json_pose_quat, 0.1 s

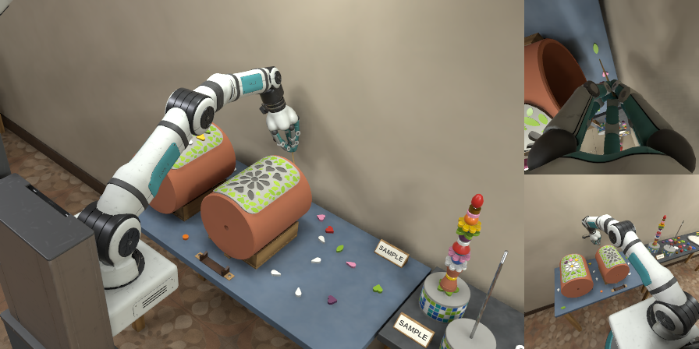R 817 61 214, 18 -32 -93, 32 -88 36, 0, tips 0 -9 148, 8 -4 151, 6 4 149, -1 4 149, -6 -2 146. Base. Camera -465 -842 1298, 62 49 -61, 65 -76 4
{"arm": {"position": [0.817, 0.061, 0.214], "rotation": [0.176, 0.966, 0.177, 0.063], "gripper": 0.000, "thumb": [0.000, -0.009, 0.148], "index": [0.008, -0.004, 0.151], "middle": [0.006, 0.004, 0.149], "ring": [-0.001, 0.004, 0.149], "little": [-0.006, -0.002, 0.146]}, "base": [0.000, 0.000, 0.000]}

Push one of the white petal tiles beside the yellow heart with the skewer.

{"arm": {"position": [0.818, 0.059, 0.205], "rotation": [0.178, 0.970, 0.149, 0.070], "gripper": 0.009, "thumb": [0.000, 0.005, 0.140], "index": [-0.013, 0.003, 0.138], "middle": [-0.007, -0.011, 0.138], "ring": [0.008, -0.013, 0.138], "little": [0.008, 0.003, 0.136]}}
